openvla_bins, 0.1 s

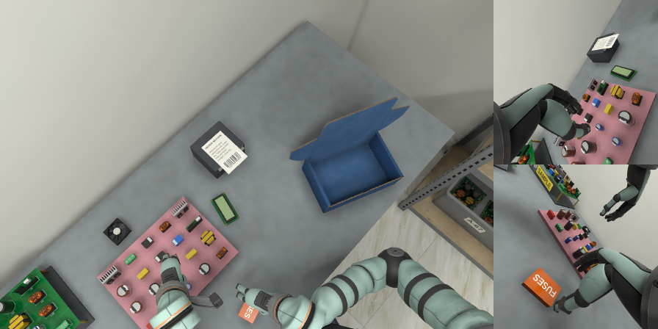R 21 337 940, -2 33 94, -88 -45 14, 67, tips 12 -1 105, 18 79 105, 4 79 105. L -157 252 881, 1 34 94, 43 85 -31, 29, tips 12 -19 104, 17 -60 105, 4 -61 105. Base. Camera 1096, 0 -33 -94

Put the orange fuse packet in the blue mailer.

125 134 139 128 128 128 213 128 128 128 128 128 128 128 128 128 128 128 128 128 128 128 92 128 128 128 128 128 128 128 128 128 128 128 128
